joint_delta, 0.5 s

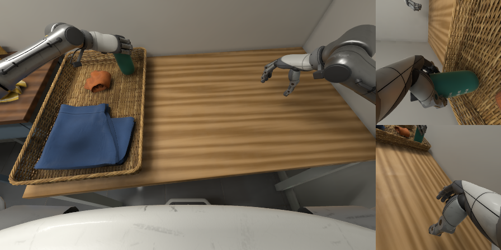R joints 24 70 -21 127 68 -66 15, 567 -325 924, 0 0 -100, 81 58 0, 77, tips 11 4 134, 25 97 136, 6 98 135, -11 98 131. L joints 50 60 -47 89 93 -35 -82, 798 311 911, 74 0 -67, -1 100 0, 66, tips 12 -10 134, 25 -92 135, 6 -92 135, -11 -90 131. Torso joints 677. Base. Head 0 58. Camera 124 0 1361, 53 0 -85, 0 -100 0

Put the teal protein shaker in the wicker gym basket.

R500500500500500500500499t500501500i500500500m500499500r500500500 L495496500496499503494485t499475497i500513500m500508499r500503500 B500500500
